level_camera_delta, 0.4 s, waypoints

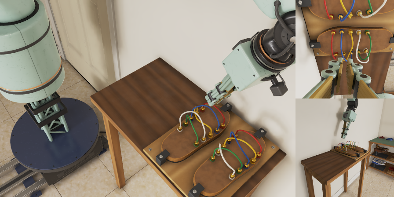R 192 588 516, -25 92 30, -87 -8 -49, 10. Base. Camera 760, 0 75 66, 100 0 0

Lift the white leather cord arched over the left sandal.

R507533473509501532501 B500500500
